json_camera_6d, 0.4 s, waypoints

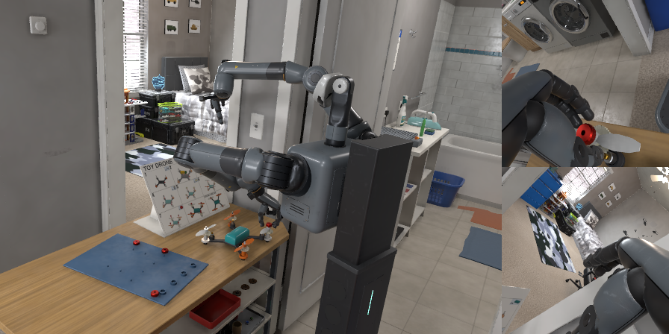R -139 -228 1746, 3 73 69, -26 -66 71, 96, tips 17 -13 122, 29 106 123, 6 107 125, -18 107 121. L 72 228 1661, -11 93 35, -98 -5 -18, 33, tips 17 -22 124, 26 -71 125, 6 -72 124, -13 -40 67. Base. Camera 828, 8 -94 -32
{"right": {"position": [-0.139, -0.228, 1.746], "rotation": [-0.964, 0.205, -0.169, -0.263, -0.655, 0.708], "gripper": 0.096, "thumb": [0.017, -0.013, 0.122], "index": [0.029, 0.106, 0.123], "middle": [0.006, 0.107, 0.125], "ring": [-0.018, 0.107, 0.121]}, "left": {"position": [0.072, 0.228, 1.661], "rotation": [0.150, 0.358, -0.922, -0.983, -0.045, -0.178], "gripper": 0.033, "thumb": [0.017, -0.022, 0.124], "index": [0.026, -0.071, 0.125], "middle": [0.006, -0.072, 0.124], "ring": [-0.013, -0.040, 0.067]}, "base": [0.000, 0.000, 0.000]}

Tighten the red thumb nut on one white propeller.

{"right": {"position": [-0.139, -0.229, 1.746], "rotation": [-0.964, 0.204, -0.169, -0.263, -0.655, 0.708], "gripper": 0.096, "thumb": [0.017, -0.013, 0.122], "index": [0.029, 0.106, 0.124], "middle": [0.006, 0.107, 0.125], "ring": [-0.018, 0.107, 0.121]}, "left": {"position": [0.076, 0.227, 1.665], "rotation": [0.150, 0.357, -0.922, -0.983, -0.046, -0.178], "gripper": 0.006, "thumb": [0.017, -0.031, 0.123], "index": [0.025, -0.063, 0.124], "middle": [0.006, -0.065, 0.125], "ring": [-0.013, -0.040, 0.067]}, "base": [0.000, 0.000, 0.000]}
